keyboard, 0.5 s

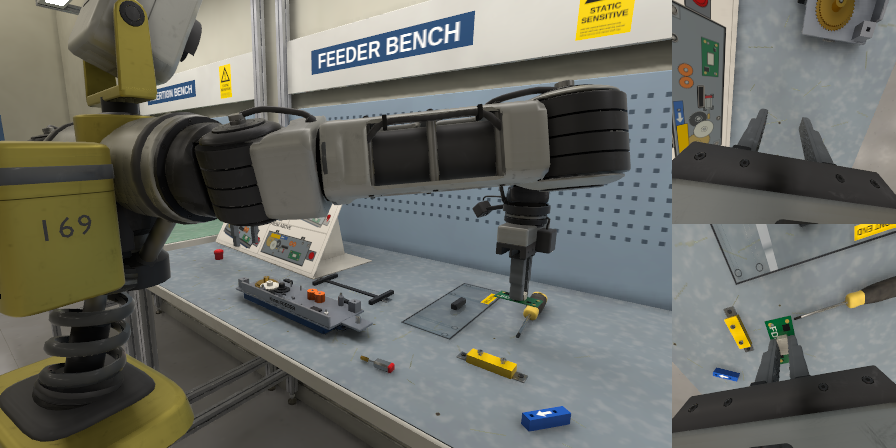R 316 240 608, 1 100 0, 70 -1 71, 13. L -247 246 993, 8 99 -8, -74 0 -68, 45. Base. Camera 343, 0 20 98, 100 0 0

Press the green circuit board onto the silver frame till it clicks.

R> a141 w35 q1 x13 L> a89 f3 w106 k2 q4 l2
